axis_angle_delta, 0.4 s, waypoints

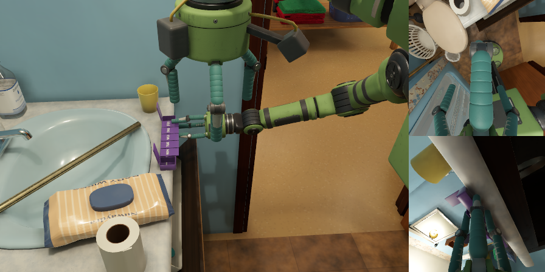R 548 -490 806, 100 -1 -5, -5 0 -100, 35. L 475 -31 1176, 0 0 -100, 0 -100 0, 102. Camera 506 348 1439, -4 -78 -62, -100 6 -1

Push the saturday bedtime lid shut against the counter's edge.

right position: -1.5 0.4 0.7; rotation: 0.02 0.35 0.94 2.4; gripper: 0.0
left position: 0.0 0.0 0.0
